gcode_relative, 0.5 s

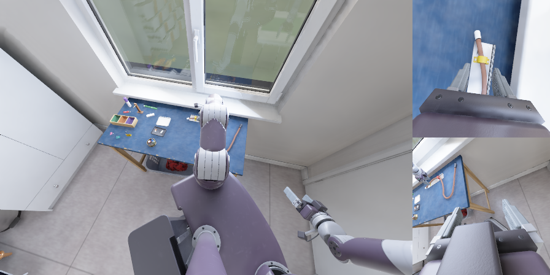R 373 -52 239, 33 67 -67, 68 -66 -32, 94. L 246 694 44, -33 38 -86, 66 75 8, 51. Camera -26 62 901, 23 44 -87, 88 -47 0

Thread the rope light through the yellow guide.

T1 G91 G1 X-0.1 Y-0.5 Z0.2
T2 G91 G1 X-14.8 Y-36.9 Z80.3 A1.2 B-2.5 C-9.6 S84.9
